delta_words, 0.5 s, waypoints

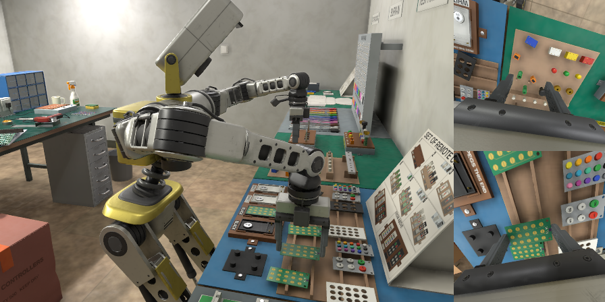R 161 450 689, 0 100 0, 96 0 -26, 85. L 257 356 1280, 0 100 0, 25 0 97, 63. Base. Camera 1300, 0 30 95, 100 1 0

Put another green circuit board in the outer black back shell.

R left 63 up 8 away 109 close 2 L tipaway 0 B500500500
